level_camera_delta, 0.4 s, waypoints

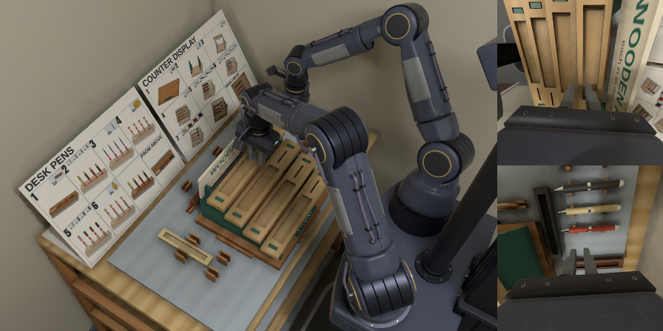R 139 1140 1073, -3 100 -4, 53 5 85, 13. L 29 1047 834, 0 100 0, -79 0 61, 20. Base. Camera 2058, 0 79 61, 100 -1 0

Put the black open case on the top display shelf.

R464525452490500505500 L485459480500536500509 B500500500
